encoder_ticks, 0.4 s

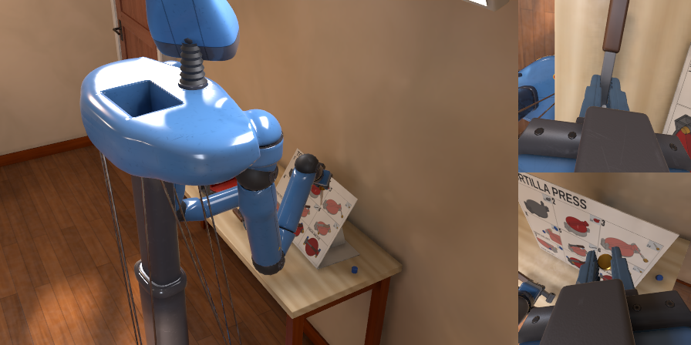R joints -24 7 130 2 -91 -2, 518 -13 311, 63 32 -70, 45 -89 0, 21. L joints -13 -11 109 -21 -98 89, 373 230 53, 6 34 -94, 98 -18 0, 13. Torso joints 816. Base. Camera -676 -1255 1375, 51 69 -51, 81 -59 1
1777,2124,3524,2074,1010,2023,21,1905,1922,3284,1815,933,3066,13,816,0,0,2048

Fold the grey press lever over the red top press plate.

1777,2124,3525,2074,1010,2024,0,2151,1952,3321,1875,1010,2617,0,816,0,0,2048
